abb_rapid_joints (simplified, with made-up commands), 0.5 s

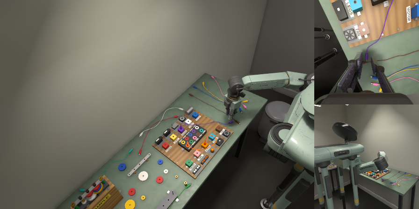R joints 91 111 -73 130 -63 89 150, 540 -114 104, 0 1 -100, 95 -32 0, 24. Torso joints 583. Base. Camera 209 680 1129, 53 -42 -73, -72 -68 -14
MoveAbsJ [91.5,110.7,-72.5,130.4,-62.8,88.8,150.4], v10, fine, tool0;
g_MoveTo 23.6;
Set_torso [583.2];
Set_base [0.0,0.0,0.0];

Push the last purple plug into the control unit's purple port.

MoveAbsJ [90.7,108.3,-75.4,132.2,-66.7,87.9,154.7], v60, fine, tool0;
Set_torso [582.3];
